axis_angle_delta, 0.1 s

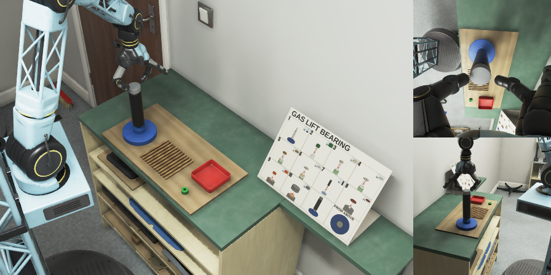R 480 300 1067, -1 -1 -100, 96 27 -1, 51, tips 0 -38 161, 30 125 157, 0 36 163, -30 125 157. Camera 26 -1191 2269, 33 64 -69, 89 -45 0

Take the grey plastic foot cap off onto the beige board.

position: -0.1 0.0 -1.6; rotation: 0.52 -0.85 -0.08 0.3; gripper: 4.6; thumb: 0.0 0.1 -0.2; middle: 0.0 -0.5 -0.3
